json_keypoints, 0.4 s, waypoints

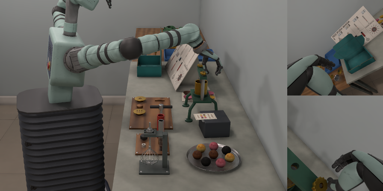R 624 -418 226, 0 0 -100, 95 -31 0, 26, tips 12 28 102, 18 66 105, 3 67 106. L 295 398 390, 0 0 -100, -100 0 0, 81, tips 13 10 103, 18 -89 104, 3 -90 105. Base. Camera -130 -1968 827, 25 89 -39, 96 -28 -1
{"right": {"points": [624.1, -418.1, 345.8, 602.1, -411.1, 225.8, 645.9, -425.4, 225.8], "thumb": [11.7, 27.8, 101.9], "index": [17.5, 66.2, 105.3], "middle": [2.9, 66.6, 105.6]}, "left": {"points": [295.0, 397.6, 510.0, 244.4, 397.6, 390.1, 345.0, 397.7, 389.9], "thumb": [12.7, 10.3, 103.3], "index": [17.8, -89.0, 104.3], "middle": [3.4, -89.5, 105.3]}, "base": [0.0, 0.0, 0.000]}

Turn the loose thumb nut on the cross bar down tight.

{"right": {"points": [621.0, -415.9, 344.9, 583.9, -404.3, 225.0, 657.5, -428.0, 224.8], "thumb": [10.4, -3.4, 103.8], "index": [17.5, 66.4, 105.3], "middle": [3.0, 66.0, 105.5]}, "left": {"points": [293.2, 398.5, 510.2, 242.7, 398.3, 390.3, 343.3, 398.3, 390.1]}, "base": [-0.3, -0.1, -0.001]}
